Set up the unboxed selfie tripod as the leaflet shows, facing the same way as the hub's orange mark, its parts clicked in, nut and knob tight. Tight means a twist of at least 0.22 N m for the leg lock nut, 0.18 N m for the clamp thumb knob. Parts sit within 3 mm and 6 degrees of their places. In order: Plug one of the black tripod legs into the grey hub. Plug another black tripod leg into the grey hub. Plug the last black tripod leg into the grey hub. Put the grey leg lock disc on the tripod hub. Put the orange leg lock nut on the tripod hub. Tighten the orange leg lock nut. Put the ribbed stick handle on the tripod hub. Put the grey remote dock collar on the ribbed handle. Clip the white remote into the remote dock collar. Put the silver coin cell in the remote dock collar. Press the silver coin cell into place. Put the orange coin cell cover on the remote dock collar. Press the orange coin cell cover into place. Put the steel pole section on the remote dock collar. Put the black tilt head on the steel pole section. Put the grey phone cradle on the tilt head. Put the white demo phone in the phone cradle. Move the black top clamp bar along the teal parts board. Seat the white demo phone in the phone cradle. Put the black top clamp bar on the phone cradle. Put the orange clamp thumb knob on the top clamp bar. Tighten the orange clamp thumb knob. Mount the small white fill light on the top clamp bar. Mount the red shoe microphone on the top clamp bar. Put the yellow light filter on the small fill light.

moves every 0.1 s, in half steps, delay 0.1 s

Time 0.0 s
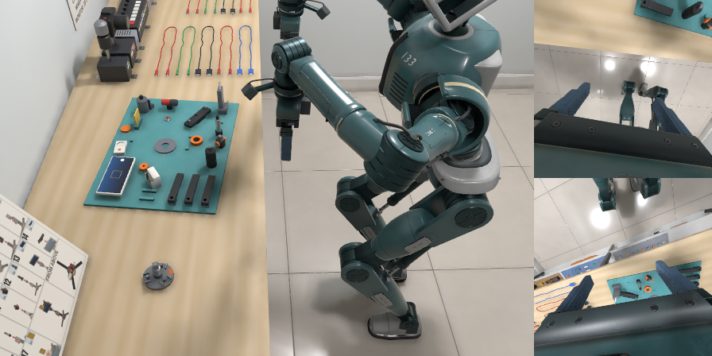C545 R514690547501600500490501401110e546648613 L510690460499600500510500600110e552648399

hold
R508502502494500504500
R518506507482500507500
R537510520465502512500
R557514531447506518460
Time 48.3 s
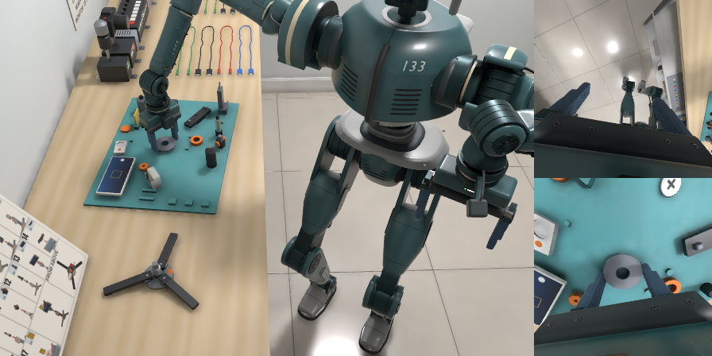C545 R422753529500600501572500570064e458641560 L576668379500600499415501553110e650626389

R505446436500498500500
R508446408
R511448388500498498500
R512454378500498498500
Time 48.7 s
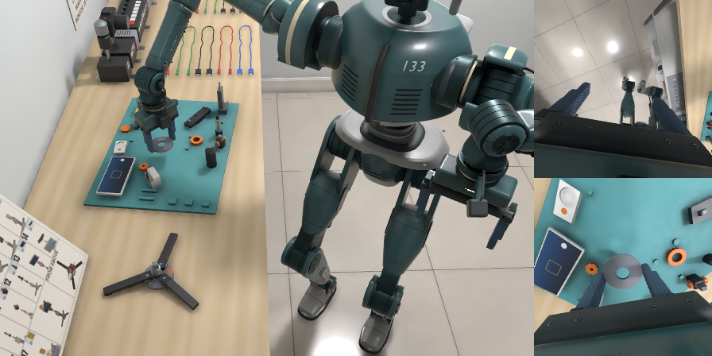C545 R423741514500600501571500571064e458639560 L576668379500600499415501553110e650626389

R512460374500496500500
R512466372498496500500
R512472372
R512476370500498500500
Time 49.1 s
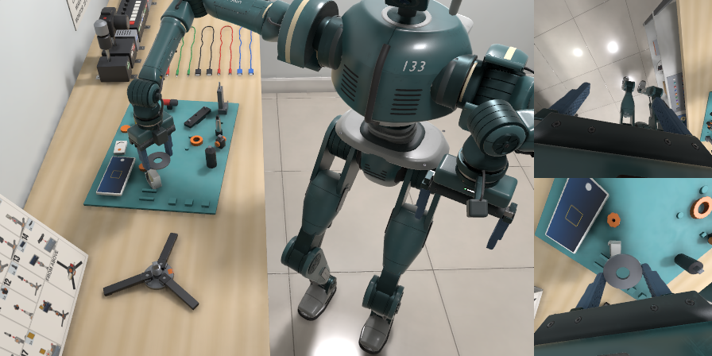C545 R426733487500600501569499572064e452651554 L576668379500600499415501553110e650626389

R512482368500496500500
R512488368e475580393
R514494367500496500500e481562381
R514500367e492554373
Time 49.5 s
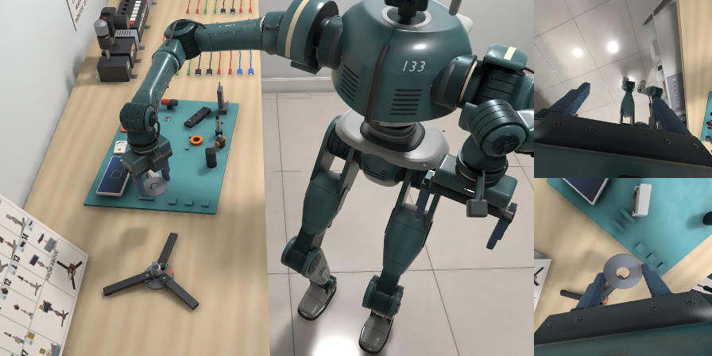C545 R429730455501600501567499574064e445673528 L576668379500600499415501553110e650626389

R514508369
R514514370498496502500
R512522378
R511528390
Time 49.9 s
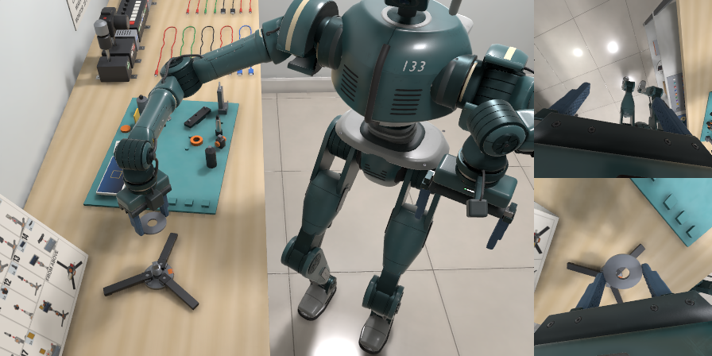C545 R432732431501600501566499576064e446680507 L576668379500600499415501553110e650626389

R508536420498498500500
R504538448
R501532478
R500522494
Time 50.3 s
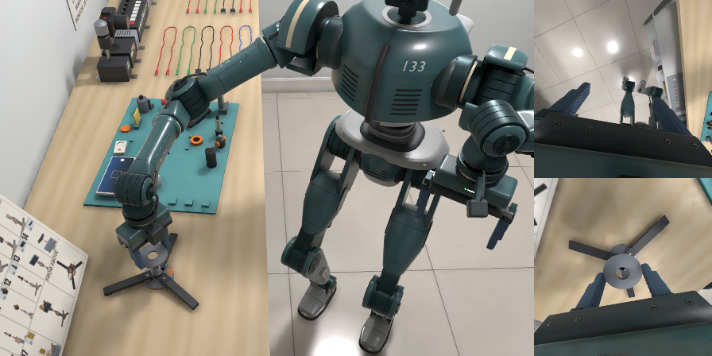C545 R433739416501600501565499576064e451683488 L576668379500600499415501553110e650626389

R498514500
hold
hold
hold
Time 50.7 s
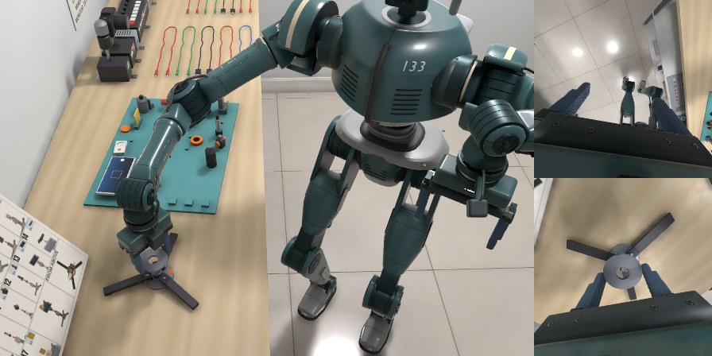C545 R433741415501600500565500576064e452684487 L576668379500600499415500553110e650626389

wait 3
R502502502
R502506502500500502500
R502510502
R502512502
R502512500
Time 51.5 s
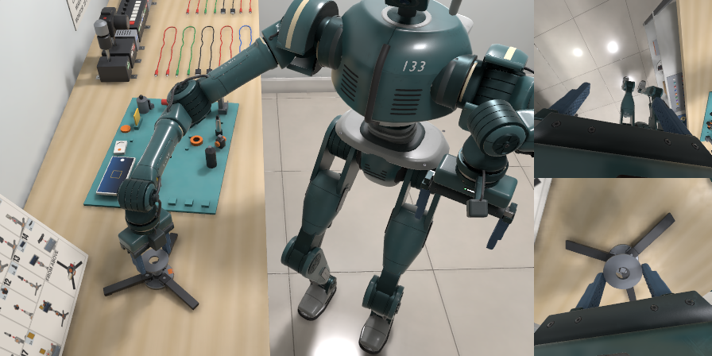C545 R433742416500600500565500576064e452685488 L576668379500600499415500553110e650626389

R500512500
R500512500
R500512500
R502510500
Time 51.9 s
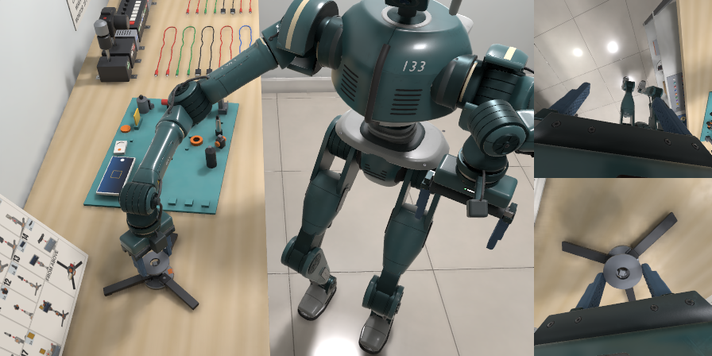C545 R433745416500600500565500576064e453686488 L576668379500600499415500553110e650626389

R502510500
R500510500
R500512500
R500512500
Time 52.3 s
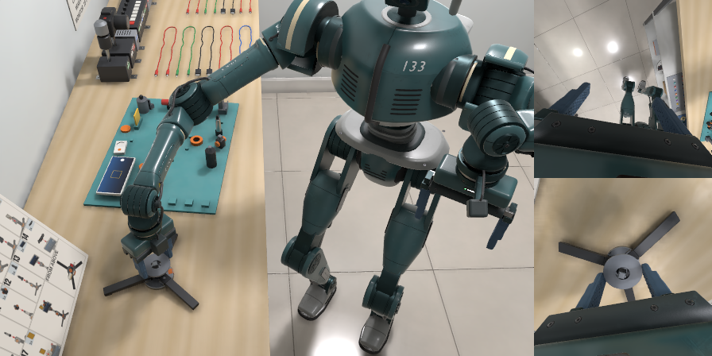C545 R434747416500600500565500576064e453686488 L576668379500600499415500553110e650626389

R500512500
R500512500
R500512500
R500510500
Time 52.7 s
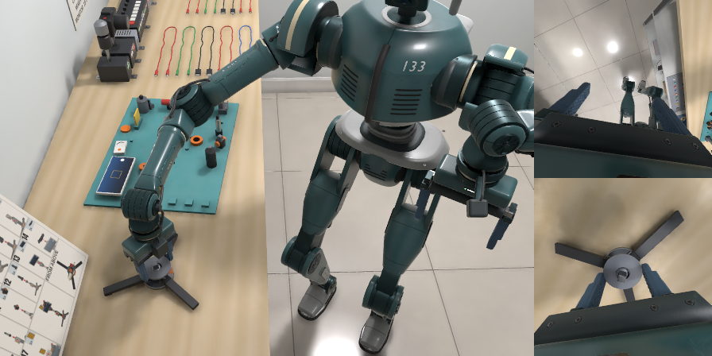C545 R434750416500600500565500576064e454687487 L576668379500600499415500553110e650626389

R500510500
R500512500
R500512500
R500510500
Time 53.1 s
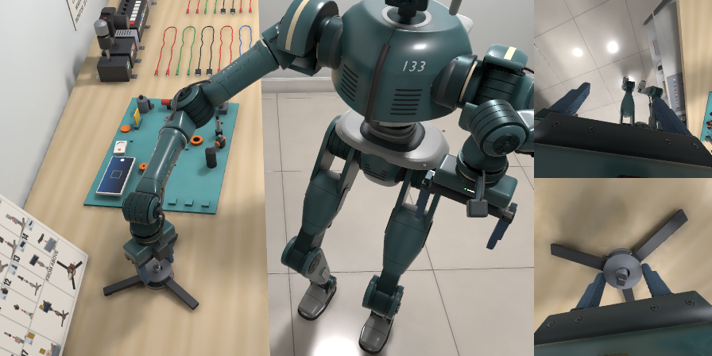C545 R434752416500600500565500576064e454688487 L576668379500600499415500553110e650626389

R500500500
hold
hold
hold
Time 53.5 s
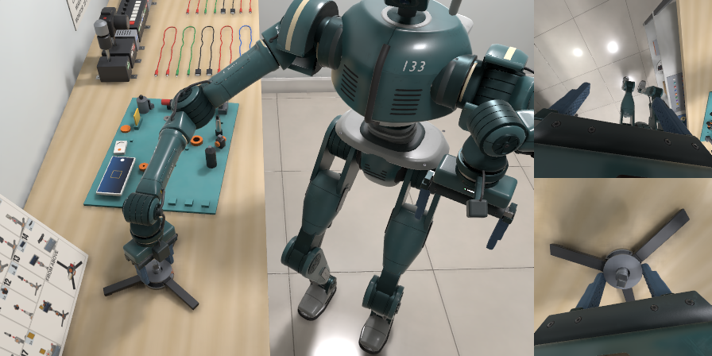C545 R434752416500600500565500576064e454688487 L576668379500600499415500553110e650626389

hold
hold
R500500500502500500514
hold
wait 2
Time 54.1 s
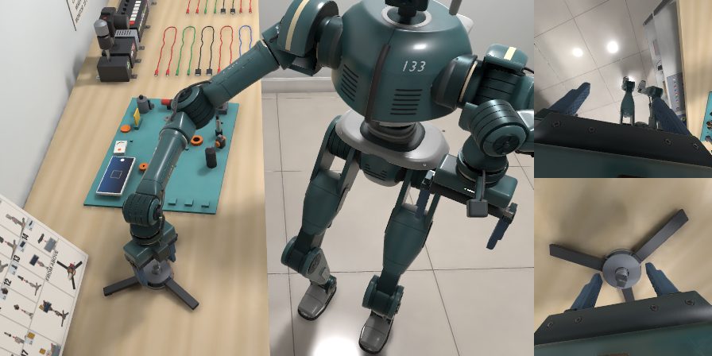C545 R434752416500600501565499576078e454688487 L576668379500600499415500553110e650626389

R500496500
R500488500
R500476500
R498462504500498500500
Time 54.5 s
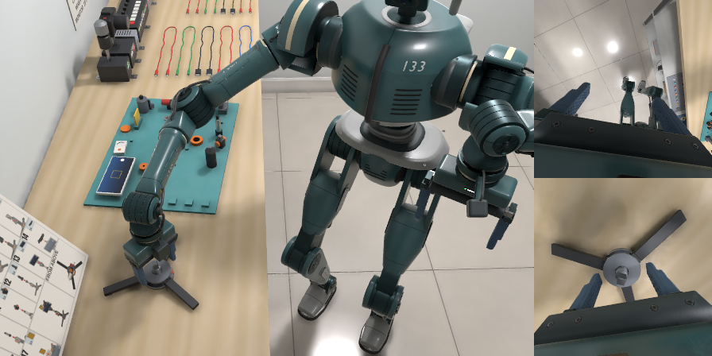C545 R434750416500600501565500576078e454688487 L576668379500600499415500553110e650626389

R493452514500492500472
R484450535500478500500
R475458561500464500500
R466468591500448500500
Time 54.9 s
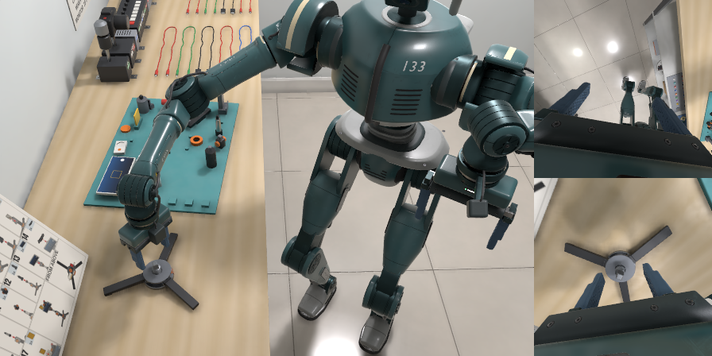C545 R431740423499600501552500585059e449683495 L576668379500600499415500553110e650626389

R465478611500436500500
R468484621500432498500
R474488621502430498500
R480492623502428500500
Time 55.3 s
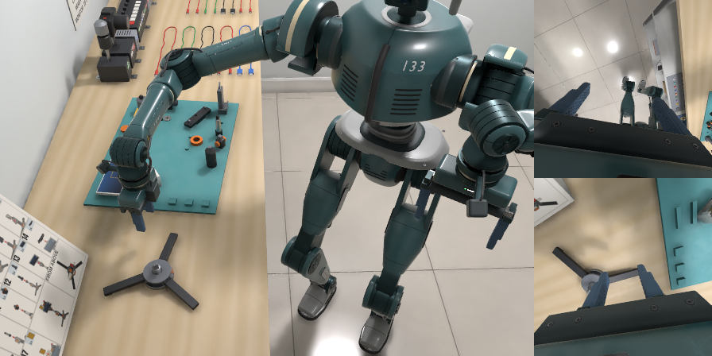C545 R424736444500600500513500599050e445679513 L576668379500600499415500553110e650626389

R488496624500428500500
R498500622500430498500
R506502622502430500500
R514506623502430500500
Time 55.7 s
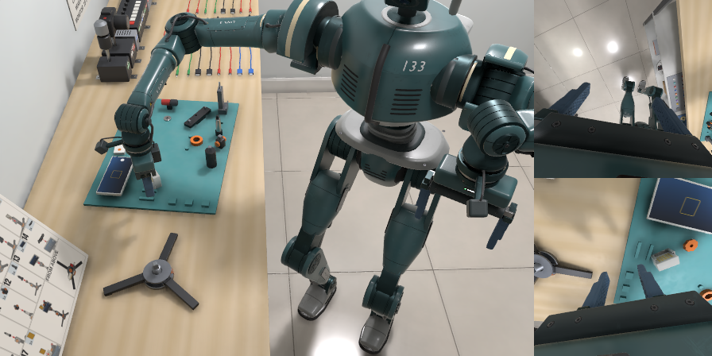C545 R423735471500600500461500592050e446668538 L576668379500600499415500553110e650626389

R520508625502428498500
R528512623500428498500
R536516624500430500500
R544518622500432500500e548416546
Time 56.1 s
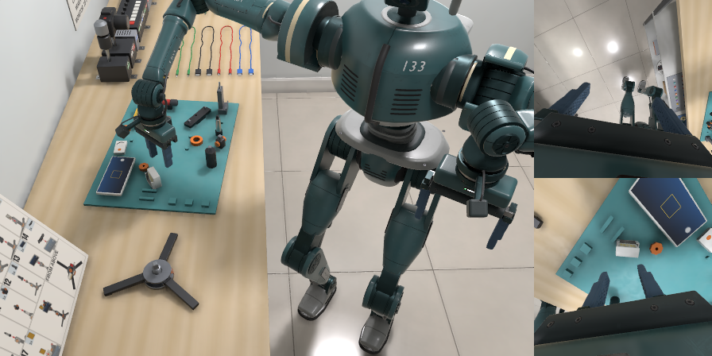C545 R428737497500600500420499560050e453649555 L576668379500600499415500553110e650626389

R549520618500432498500e548428538
R553524615500434498500e543438526
R555528609502440500500e535448518
R548530586500452500500
